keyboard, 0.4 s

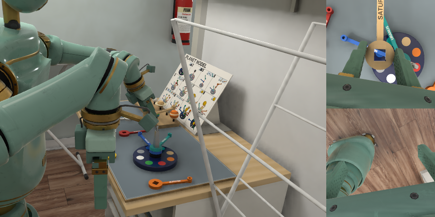R -91 356 516, 0 100 0, 15 0 -99, 110. L -19 433 1073, 40 87 28, 57 1 -82, 42. Base. Camera 601, 2 36 93, 100 -7 0

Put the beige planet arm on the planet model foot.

L> d28 r1 s58 e19 x10
